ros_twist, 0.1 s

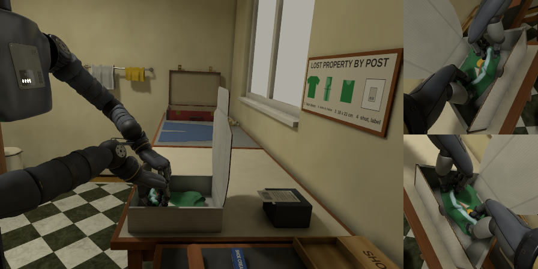R 463 -41 48, 8 5 -100, 83 55 10, 4, tips 19 43 122, 20 63 126, 4 60 125, -12 56 122, -27 57 109. L 458 78 49, 9 -5 -99, -86 50 -10, 2, tips 18 -43 122, 21 -61 126, 4 -59 125, -12 -54 122, -28 -56 109. Base. Camera 556 -754 442, 5 97 -23, 100 -4 5

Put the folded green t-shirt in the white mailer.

right_twist: {linear: {x: 0.000, y: -0.002, z: 0.004}, angular: {x: 0.00, y: 0.00, z: 0.00}}
right_gripper: {position: 0.011}
right_thumb: {thumb_x: -0.010, thumb_y: -0.096, thumb_z: 0.023}
right_index: {index_x: 0.001, index_y: 0.058, index_z: 0.012}
right_middle: {middle_x: -0.001, middle_y: 0.029, middle_z: 0.011}
right_ring: {ring_x: 0.000, ring_y: 0.023, ring_z: 0.000}
right_little: {little_x: 0.010, little_y: 0.022, little_z: 0.000}
left_twist: {linear: {x: 0.000, y: 0.000, z: 0.000}, angular: {x: 0.00, y: 0.00, z: 0.00}}
left_gripper: {position: 0.011}
left_thumb: {thumb_x: -0.011, thumb_y: 0.083, thumb_z: 0.022}
left_index: {index_x: 0.006, index_y: -0.049, index_z: 0.010}
left_middle: {middle_x: -0.001, middle_y: -0.040, middle_z: 0.010}
left_ring: {ring_x: 0.000, ring_y: -0.024, ring_z: 0.000}
left_little: {little_x: 0.000, little_y: -0.022, little_z: 0.000}
cmd_vel: {linear: {x: 0.000, y: 0.000}, angular: {z: 0.00}}
